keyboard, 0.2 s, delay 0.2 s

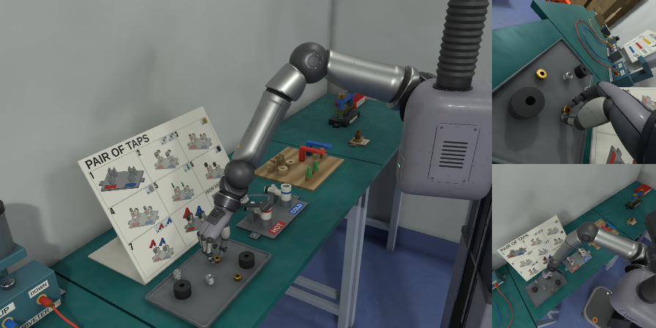R -84 621 799, 0 100 0, -68 0 -73, 6, tips 13 26 105, 13 52 105, 6 37 57, -8 34 50. Base. Camera 639, -1 43 90, 100 3 0

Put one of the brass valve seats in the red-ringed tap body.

> d15 r24 w18 x6
